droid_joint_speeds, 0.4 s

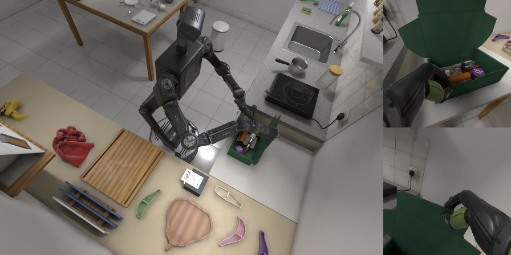R joints 66 32 -56 89 35 -49 56, 673 -88 300, 41 41 -81, 89 1 46, 0, tips 17 45 120, 24 58 124, 7 56 122, -10 41 59, -21 40 54. L joints 27 30 -45 104 27 -49 61, 512 41 78, 10 -56 -82, -99 0 -11, 0, tips 16 -40 122, 23 -53 122, 6 -52 121, -11 -42 63, -21 -40 54. Torso joints 459. Base. Camera 453 -809 1240, -17 48 -86, 87 48 9

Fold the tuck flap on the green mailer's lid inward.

[-0.48, 0.01, 0.20, 0.26, -1.01, 0.45, 0.32, 1.00, -0.001, 0.004, -0.002, -0.002, -0.004, -0.001, -0.001, -0.007, -0.002, 0.000, 0.001, -0.003, -0.001, 0.003, -0.005, 0.00, 0.00, 0.00, 0.00, 0.00, 0.00, 0.00, 1.00, 0.000, -0.003, -0.002, 0.000, 0.000, 0.000, 0.000, 0.000, 0.000, 0.002, -0.001, -0.004, -0.001, -0.003, -0.005, 0.000, 0.000, 0.000, 0.000]
